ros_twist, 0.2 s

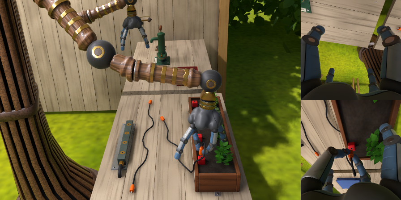R 613 -701 942, -14 -6 -99, 26 -97 3, 11, tips 0 -17 179, 116 0 177, 3 14 177, -116 0 177. L 610 366 1065, 0 0 -100, 57 -82 0, 195, tips 0 110 179, 110 0 179, 0 -110 179, -110 0 179. Base. Camera 161 -1708 1731, 22 86 -46, 96 -28 -6

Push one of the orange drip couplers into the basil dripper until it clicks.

right_twist: {linear: {x: 0.003, y: -0.002, z: -0.030}, angular: {x: 0.00, y: 0.00, z: 0.00}}
right_gripper: {position: 0.000}
right_thumb: {thumb_x: 0.000, thumb_y: 0.000, thumb_z: 0.000}
right_index: {index_x: 0.000, index_y: 0.000, index_z: 0.000}
right_middle: {middle_x: 0.000, middle_y: 0.000, middle_z: 0.000}
right_ring: {ring_x: 0.000, ring_y: 0.000, ring_z: 0.000}
left_twist: {linear: {x: 0.000, y: 0.000, z: 0.000}, angular: {x: 0.00, y: 0.00, z: 0.00}}
left_gripper: {position: 0.195}
left_thumb: {thumb_x: 0.000, thumb_y: 0.000, thumb_z: 0.000}
left_index: {index_x: 0.000, index_y: 0.000, index_z: 0.000}
left_middle: {middle_x: 0.000, middle_y: 0.000, middle_z: 0.000}
left_ring: {ring_x: 0.000, ring_y: 0.000, ring_z: 0.000}
cmd_vel: {linear: {x: 0.000, y: 0.000}, angular: {z: 0.00}}
